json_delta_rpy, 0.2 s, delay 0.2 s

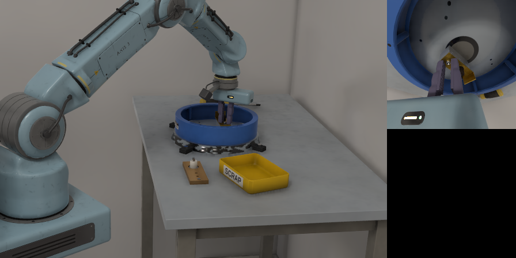R 685 86 64, -2 0 -100, -42 91 1, 13. Camera -506 -1114 609, 63 70 -32, 75 -66 3

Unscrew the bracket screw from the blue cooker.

{"arm": {"position": {"x": 2.5, "y": -0.4, "z": -0.8}, "rotation": {"roll": -0.1, "pitch": -0.6, "yaw": -25.5}}}
